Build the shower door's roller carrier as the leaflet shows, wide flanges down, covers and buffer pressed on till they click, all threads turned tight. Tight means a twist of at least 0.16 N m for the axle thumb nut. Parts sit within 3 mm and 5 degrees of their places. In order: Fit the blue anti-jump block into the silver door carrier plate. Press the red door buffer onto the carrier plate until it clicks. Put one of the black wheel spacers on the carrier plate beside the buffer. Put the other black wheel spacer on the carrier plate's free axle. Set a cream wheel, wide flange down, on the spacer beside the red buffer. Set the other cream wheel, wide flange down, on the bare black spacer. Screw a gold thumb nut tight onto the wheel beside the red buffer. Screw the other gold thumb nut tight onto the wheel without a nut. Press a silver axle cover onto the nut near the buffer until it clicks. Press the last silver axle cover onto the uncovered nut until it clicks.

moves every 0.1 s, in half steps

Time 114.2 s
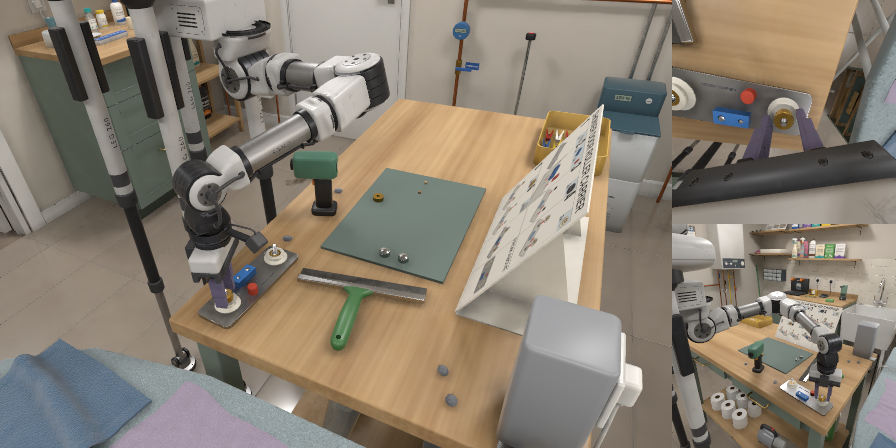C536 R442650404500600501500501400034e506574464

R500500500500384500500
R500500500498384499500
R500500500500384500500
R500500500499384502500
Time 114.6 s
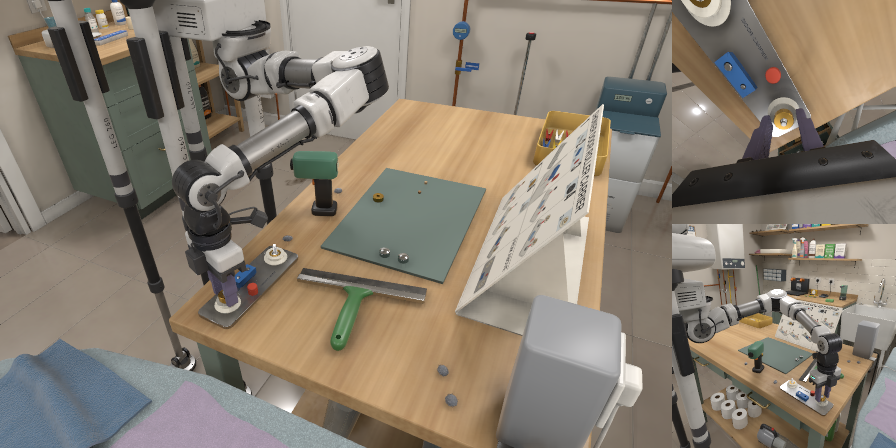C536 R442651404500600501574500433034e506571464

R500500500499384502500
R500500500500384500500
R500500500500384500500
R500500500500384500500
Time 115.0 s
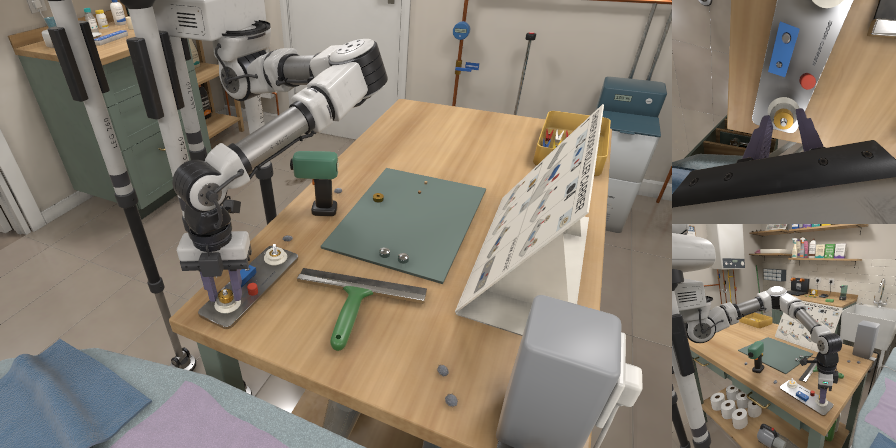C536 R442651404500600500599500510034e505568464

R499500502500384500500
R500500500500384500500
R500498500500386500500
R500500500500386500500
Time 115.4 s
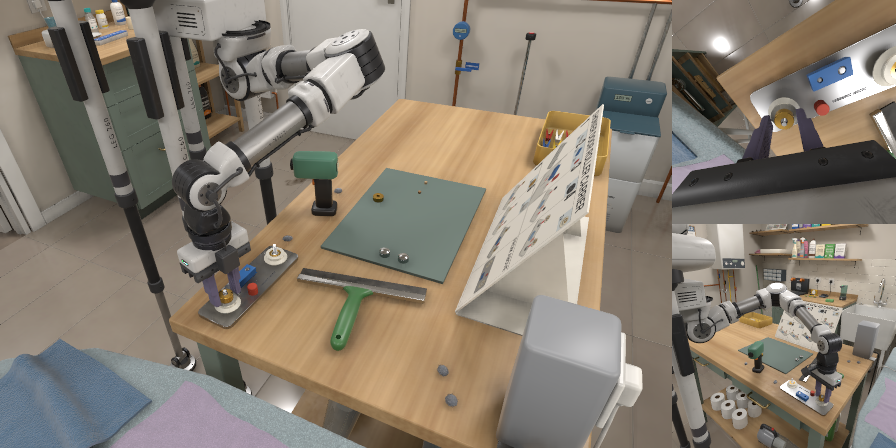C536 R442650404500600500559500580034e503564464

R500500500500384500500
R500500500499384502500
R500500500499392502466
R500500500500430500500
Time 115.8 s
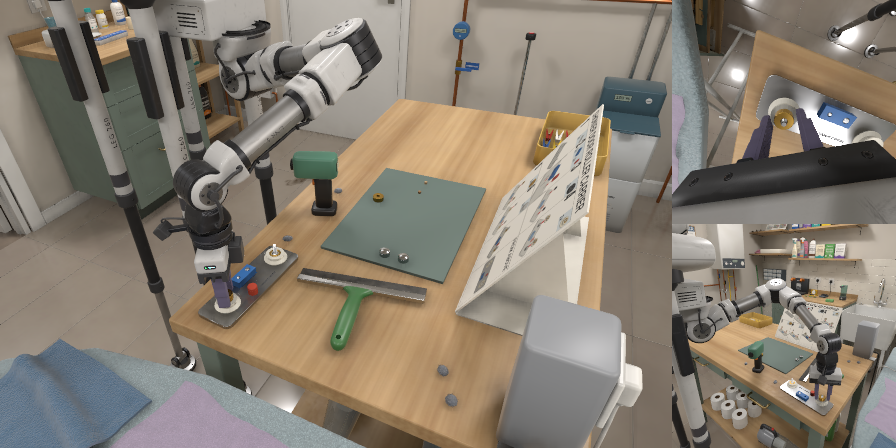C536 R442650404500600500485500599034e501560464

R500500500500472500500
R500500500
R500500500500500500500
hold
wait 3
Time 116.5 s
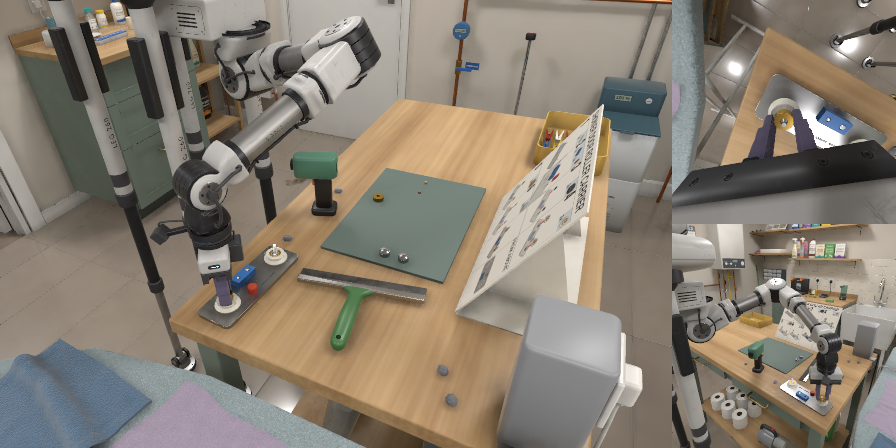C536 R442651404500600500480500598025e501559464

R500500500500544500500
R500500500500590500500
R500500500500610500500
R500500500500612500500
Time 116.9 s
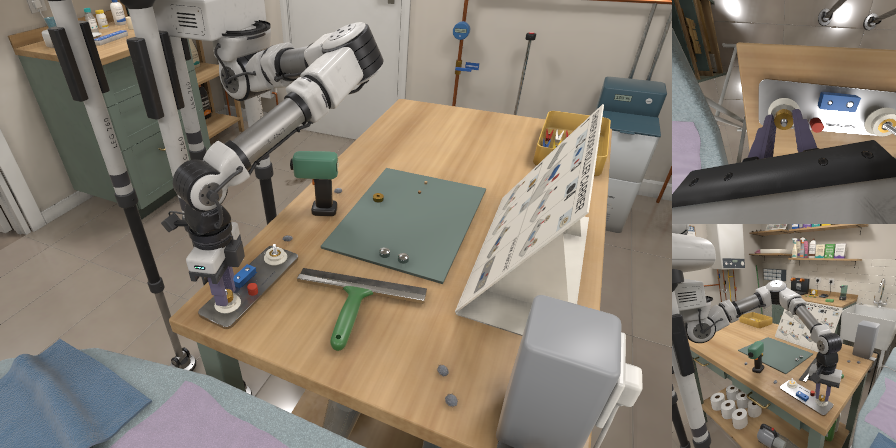C536 R442651404500600500530500595025e502562464

R500500500500612500500
R500500500500612500500
R500500500500612500500
R500500500498612499500
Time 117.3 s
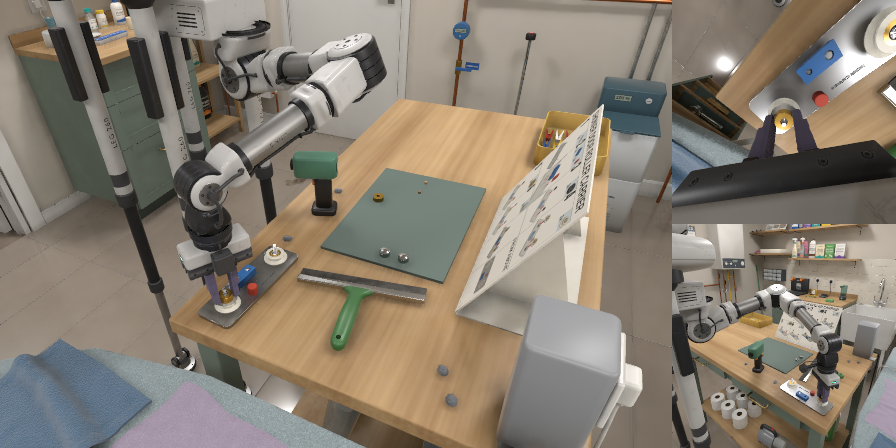C536 R442651404499600500590500544025e504567464

R500500500498612499500
R500500500500612500500
R500500500501610498500
R500500500498610499500
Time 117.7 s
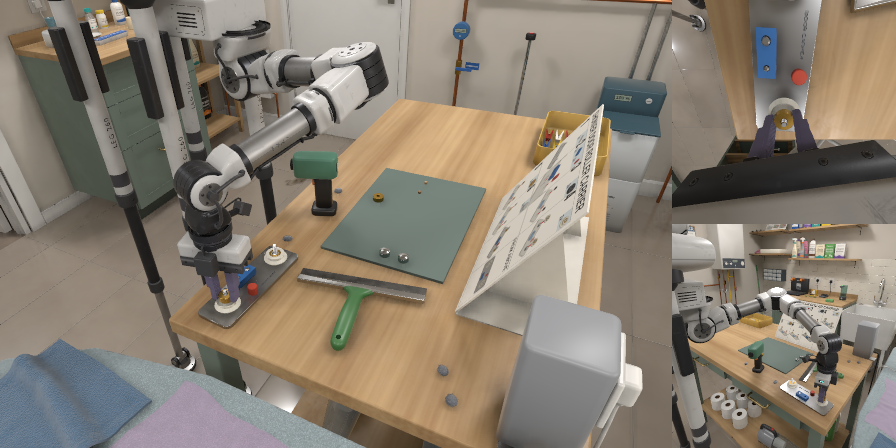C536 R442651404500600500594500466025e505570464

R500500500500612500500
R500500500500612500500
R500500500498612499500
R500500500498612499500
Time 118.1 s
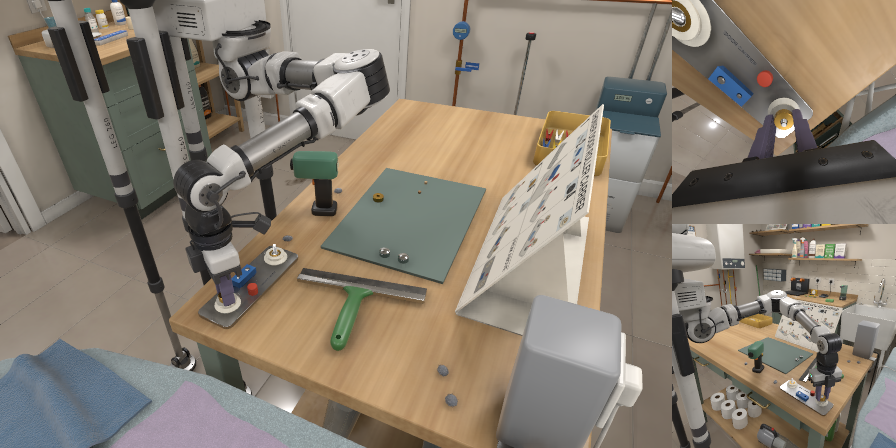C536 R442651404500600500541500409025e506573464

R500500500500612500500
R500500500498612499500
R500500500498612499500
R500500500500606500500
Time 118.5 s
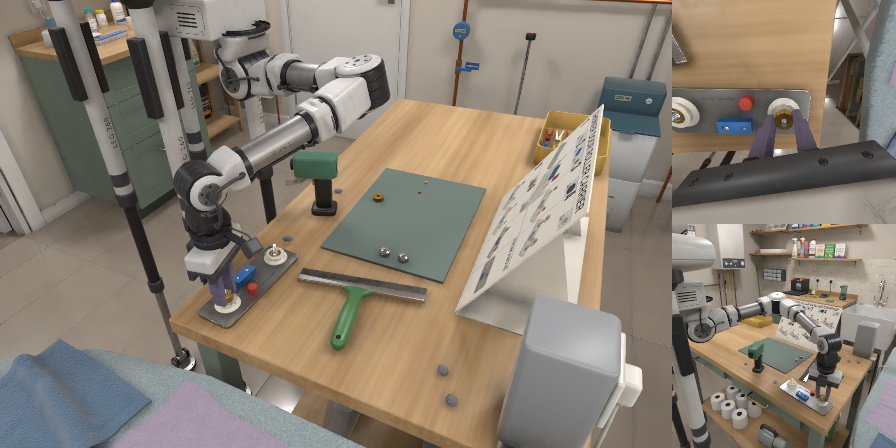C536 R442651404500600500462500408025e507575464

R500500500500582500500
R500500500500554500500
R500500500500538500500
R500500500500534500500
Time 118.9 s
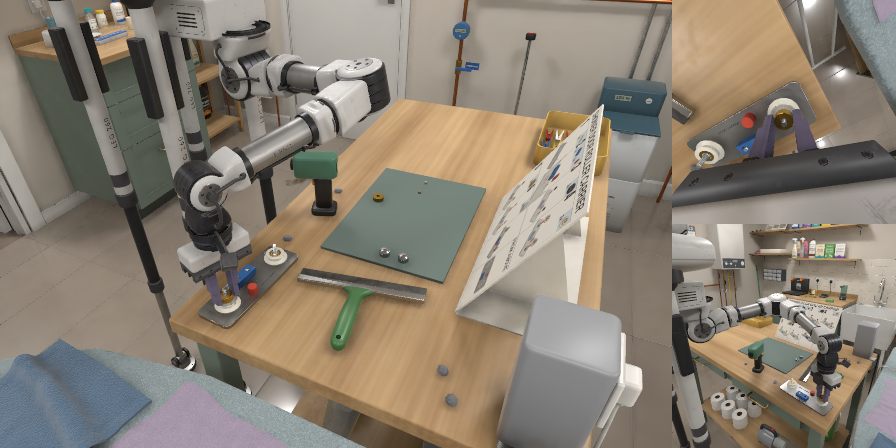C536 R442651404500600500425500434025e507577464

R500500500500536500500
R500500500500536500500
R500500500500534500500
R500500500500534500500
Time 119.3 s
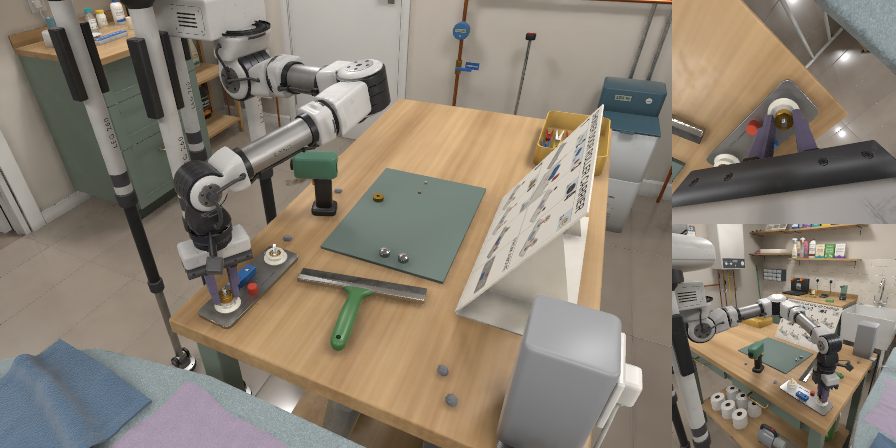C536 R442651404500600500410500456025e507577464

R500500500498536499500
R500500500498536499500
R500500500500536500500
R500500500500534500500
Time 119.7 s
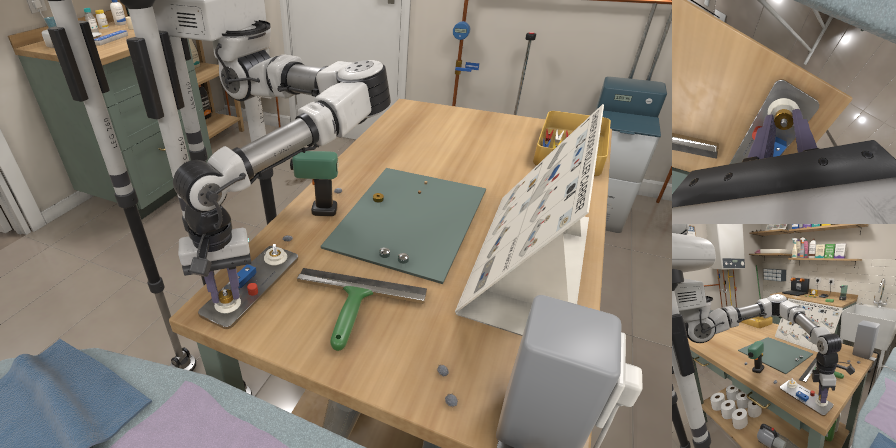C536 R442651404500600500402500479025e507578464

R500500500500526500500
R500500500500496500500
hold
hold
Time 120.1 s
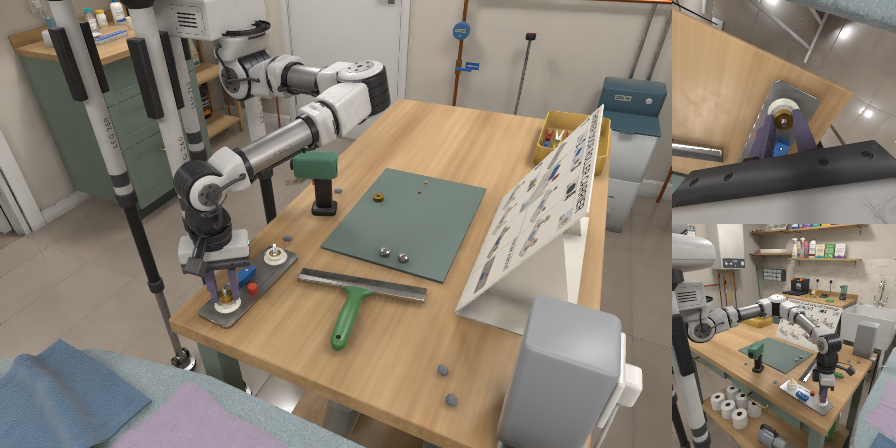C536 R442651404500600500401500484025e507578464

hold
hold
R500500500500512500500
R500500500500522500510
R500500500500518500509
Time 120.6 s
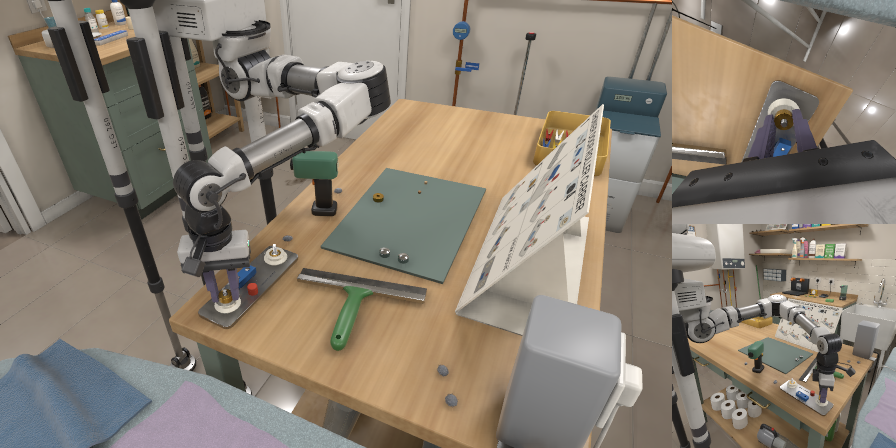C536 R442651404500600500400500492025e507578464

hold
hold
hold
hold
R500498500
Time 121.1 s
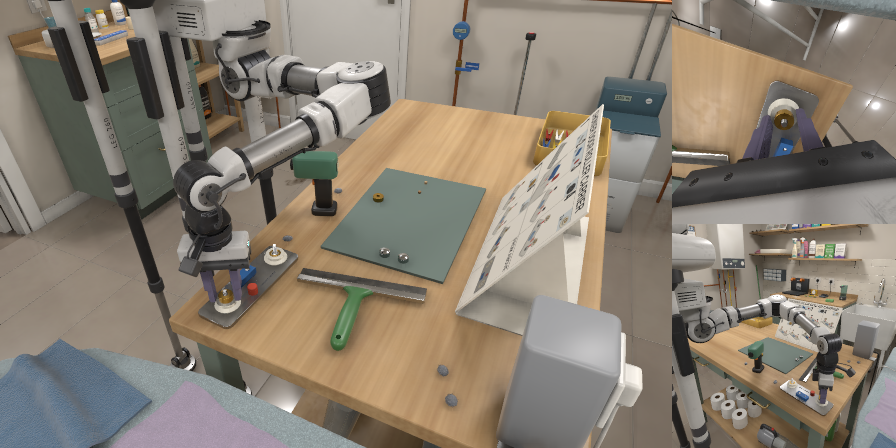C536 R442651404500600500400500495034e507578464

R500490500
R502480501
R507466508500498500500
R516456515500496500500
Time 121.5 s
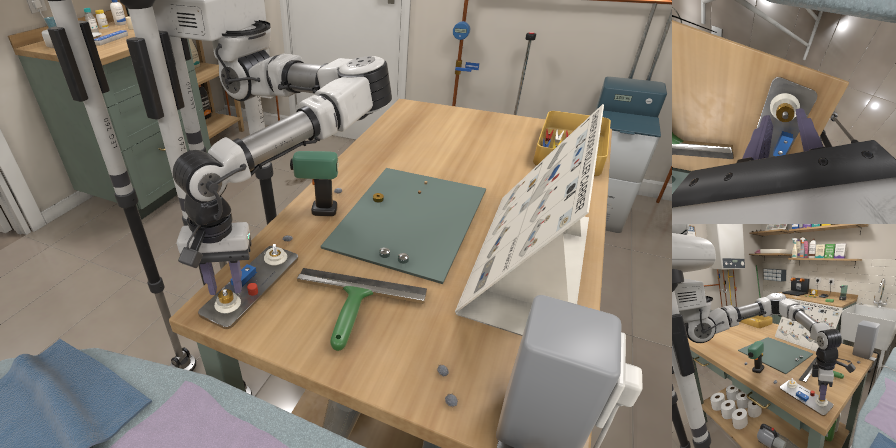C536 R443645405500600500400500494034e508576465

R536462534500490500500
R557474553500484500504
R573488569500478500500
R581496578500474500500
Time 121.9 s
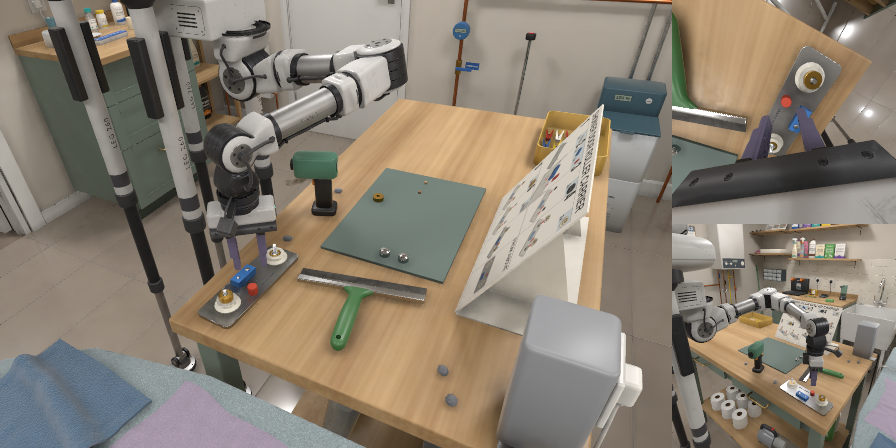C536 R455641416500600499402500481038e517571478

R585500583503474500500
R585500583503474500500
R585502583502474501500
R586502582500474500500
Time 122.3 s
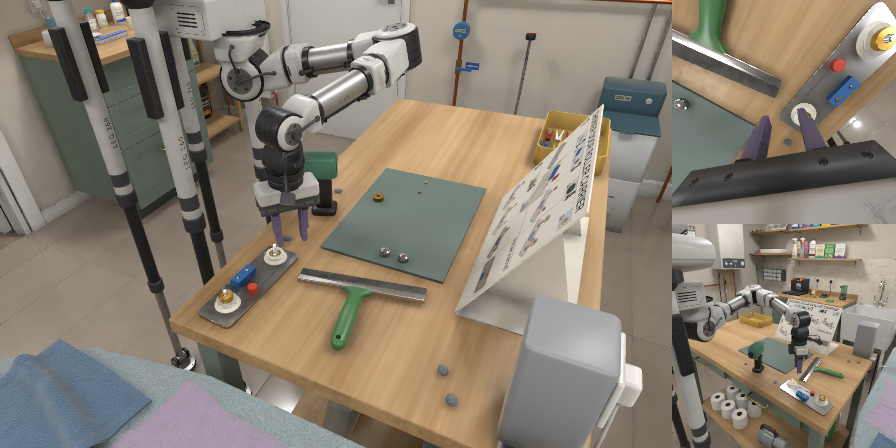C536 R473641434499600500407499463038e527570501

R586500582501476498500
R586500582501476498500
R585500583502474501500
R585500583502474501500
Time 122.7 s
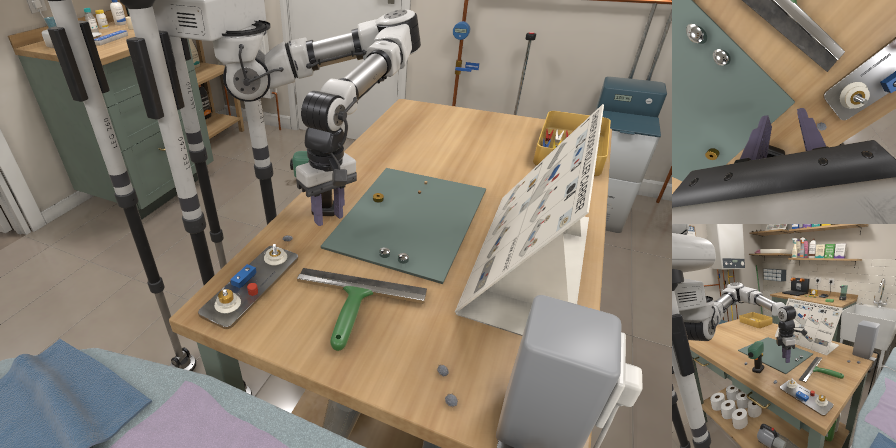C536 R491641451499600500416499446038e531569528

R585500583501474498500
R583502582501474498500
R583500582501474498500
R578500585502474501500
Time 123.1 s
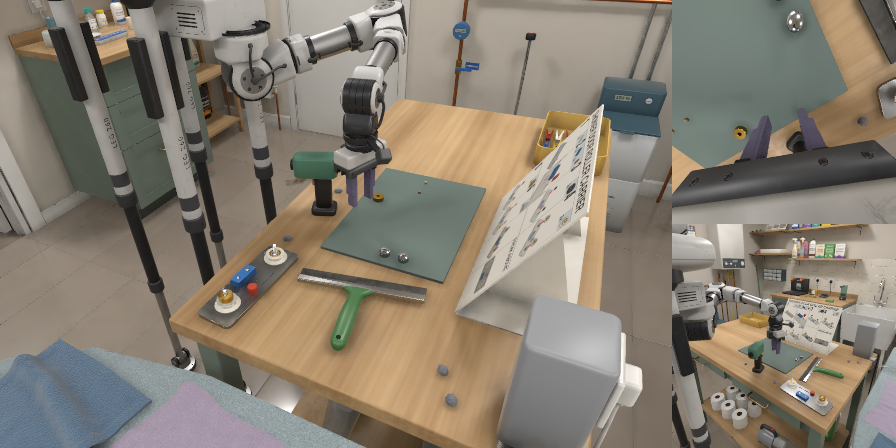C536 R508641468500600500427500432038e526569553

R565500591502474501500
R549504596501476498500
R532512588501480498500
R516522572501484498500
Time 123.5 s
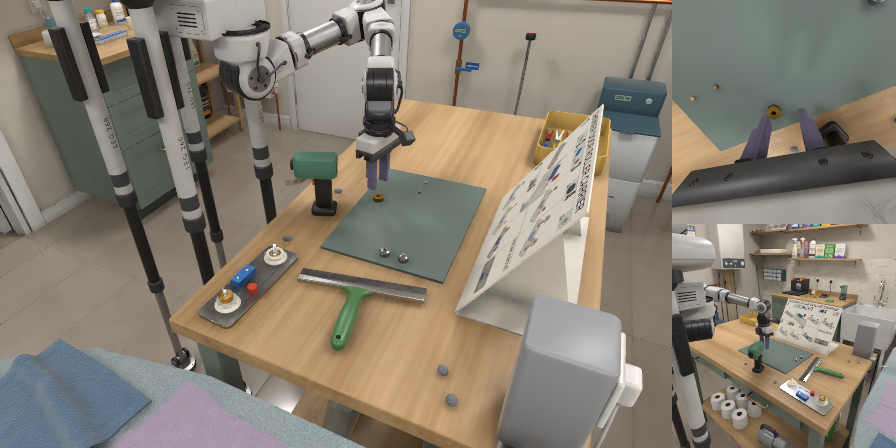C536 R517642487500600500439500421038e516569574

R509536543500490500500
R504542521
R501536506
R499524502
